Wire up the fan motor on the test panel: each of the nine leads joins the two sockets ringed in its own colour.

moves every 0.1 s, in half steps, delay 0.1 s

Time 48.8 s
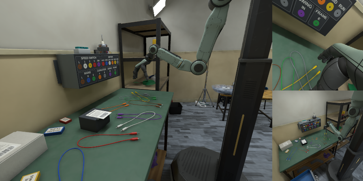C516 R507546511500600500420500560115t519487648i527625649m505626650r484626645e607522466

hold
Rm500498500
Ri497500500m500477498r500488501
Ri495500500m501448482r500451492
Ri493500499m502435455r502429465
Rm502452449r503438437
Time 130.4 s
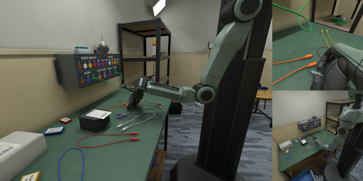C516 R483591457457590510522500598008t522537629i524575631m508553589r486549579e590551411

hold
hold
Ri500498500
Rt500504501i500495500
Rt500504500
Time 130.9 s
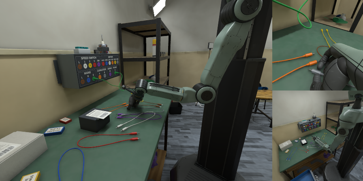C516 R483592456457590509522500598007t522537628i524575631m508553589r486549579e590551411

Ri501495500
Rt500503500i501495500
Rt499502500i500495500
Rt499498500i500499499
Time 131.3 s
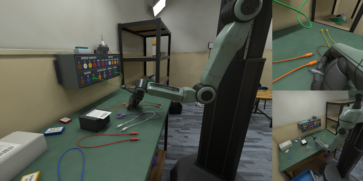C516 R483592456457590509522500598000t523541629i525569631m508553589r486549579e590551411

Rt499501499i500498498m500500499r500500499
Rt500503498i501496497m500500496r500500496
Rt500505498
Rm500500496r500500496
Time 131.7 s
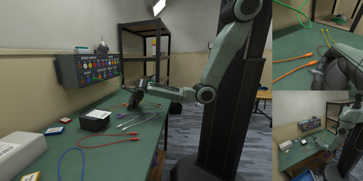C516 R483592456457590509522500598000t523541628i525567630m508553587r486549577e590551411

Ri501496499m500500496r500500497
Rt500502500i500497500m500500496r500500497
Ri500498500m500500496r500501497
Ri500498499
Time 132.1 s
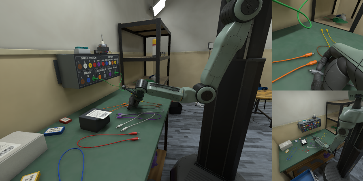C516 R483592456457590509522500598000t522542628i525567631m508553582r486549573e590551411

R499498502t501503499i501497498
R499480502t501506498i501495497m500500499r500501498
R499456502t501504498i501496498m500501497r500501498
R497432500t501505498i501495498r500501497
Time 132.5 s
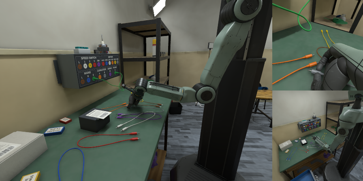C516 R483589457457590509521500598000t523542628i525567630m508553580r486550571e590551411

R497416500m500501497r500501498
R497406500500502500500r500501498
R496402499500506503500t501506497i501494497
R490400500498512506500t501507497i501493497
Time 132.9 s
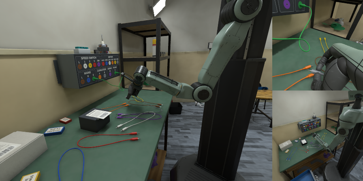C516 R483570457457590510523500597000t523542628i525567631m508554576r486552568e586550411

R484402505497518508500t501508496i501492496
R471410518494520508500t501509496
R459418531491518506500t501511495i501491495
R449426544489518504500t501509496i501492496
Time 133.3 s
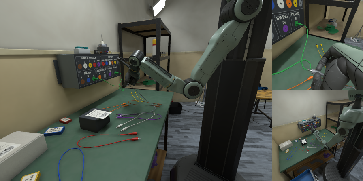C516 R478549459453587513535505594000t523542628i525566631m508554576r486552567e573545413

R444434550489518504500t501508496i501493496m500500499
R437444553491518506500t501509496
R431458551492514504500i502491495
R429486544494510501500t502510495
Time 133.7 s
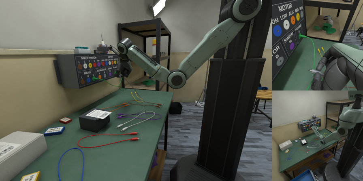C516 R464536470452587512547514587000t523542628i525566631m508554575r486552567e554532419

R429510534
R441516525500500500500
R457510517500500500500
R478504509
